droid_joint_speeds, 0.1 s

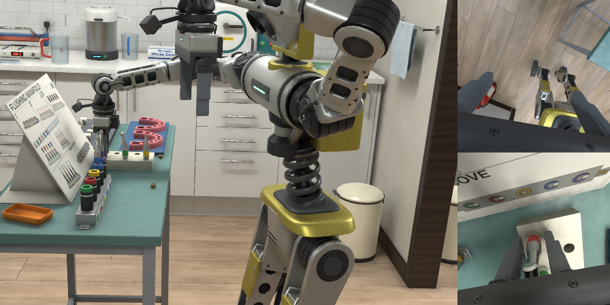R joints 62 76 -72 81 -95 80 18, 415 -509 51, 0 0 -100, -25 -97 0, 30. L joints -13 130 43 106 135 -99 40, 338 272 389, 0 0 -100, 0 -100 0, 110. Torso joints 474. Base. Camera 595 1270 626, -30 -91 -30, -95 30 5

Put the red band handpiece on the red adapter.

[0.00, -0.01, -0.01, -0.01, 0.00, 0.00, -0.01, 1.00, 0.00, 0.00, 0.00, 0.00, 0.00, 0.00, 0.00, 0.00, 0.000, 0.000, 0.000, 0.00]
